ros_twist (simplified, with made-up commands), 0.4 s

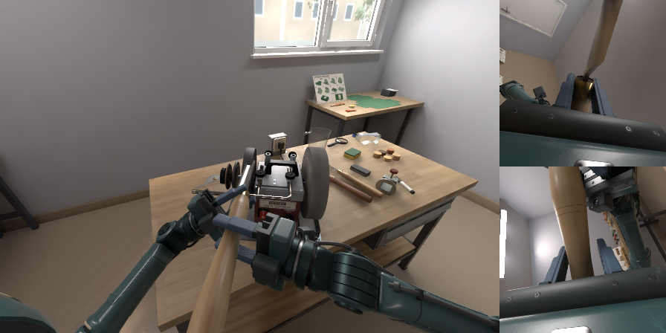R 336 139 345, 15 99 -3, -10 -1 -99, 46. L 457 132 334, 37 -77 52, 5 57 82, 26. Base. Head 16 32. Camera 116 25 638, 81 24 -54, 28 -96 0

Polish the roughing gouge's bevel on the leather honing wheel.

right_twist: {linear: {x: -0.016, y: 0.009, z: 0.000}, angular: {x: -0.01, y: 0.04, z: 0.00}}
right_gripper: {position: 0.046}
left_twist: {linear: {x: -0.014, y: 0.009, z: -0.012}, angular: {x: 0.63, y: 0.14, z: -0.08}}
left_gripper: {position: 0.000}
cmd_vel: {linear: {x: 0.000, y: 0.000}, angular: {z: 0.000}}
head: {pan: 0.00, tilt: 0.00}
